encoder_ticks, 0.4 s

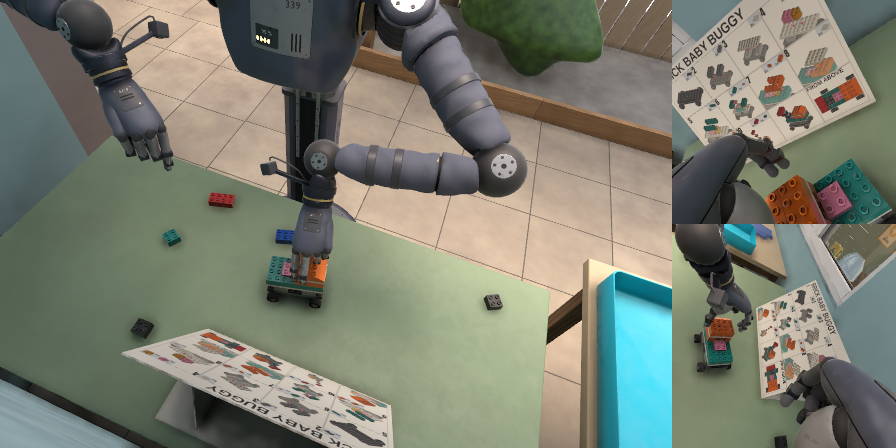R joints 95 64 -93 136 81 -54 21, 398 -130 334, 0 0 -100, 57 82 0, 28, tips 15 17 124, 15 76 126, 7 44 74, -10 40 66, -21 39 60. L joints 56 48 -94 131 16 -87 98, 410 152 141, 0 0 -100, -99 -15 0, 76, tips 15 1 124, 24 -90 125, 6 -90 125, -10 -41 58, -22 -40 52. Torso joints 756. Base. Camera 831 290 883, -58 -11 -81, -29 96 8
3128,2774,994,3590,2964,1429,2282,28,15,17,124,15,76,126,7,44,74,-10,40,66,-21,39,60,2687,2591,976,3533,2235,1053,3162,76,15,1,124,24,-90,125,6,-90,125,-10,-41,58,-22,-40,52,756,0,0,2048

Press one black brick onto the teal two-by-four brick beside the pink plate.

3128,2774,994,3590,2963,1429,2282,29,15,16,124,15,77,126,7,44,74,-10,40,66,-21,39,59,2692,2593,982,3541,2245,1045,3158,76,15,-1,124,24,-92,125,6,-92,125,-10,-41,63,-21,-39,59,756,0,0,2048
